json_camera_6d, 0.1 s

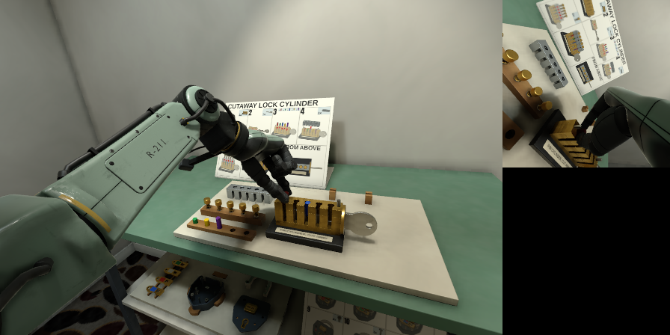R 74 53 520, 58 80 15, 40 -44 80, 1, tips 20 41 149, 22 68 151, 8 54 76, -13 52 67. Camera 358, -10 -93 -36
{"arm": {"position": [0.074, 0.053, 0.520], "rotation": [-0.711, 0.406, 0.575, 0.400, -0.439, 0.804], "gripper": 0.001, "thumb": [0.020, 0.041, 0.149], "index": [0.022, 0.068, 0.151], "middle": [0.008, 0.054, 0.076], "ring": [-0.013, 0.052, 0.067]}}

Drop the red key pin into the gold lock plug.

{"arm": {"position": [0.074, 0.054, 0.521], "rotation": [-0.711, 0.406, 0.575, 0.400, -0.439, 0.804], "gripper": 0.001, "thumb": [0.020, 0.040, 0.148], "index": [0.022, 0.067, 0.150], "middle": [0.008, 0.054, 0.076], "ring": [-0.013, 0.052, 0.067]}}
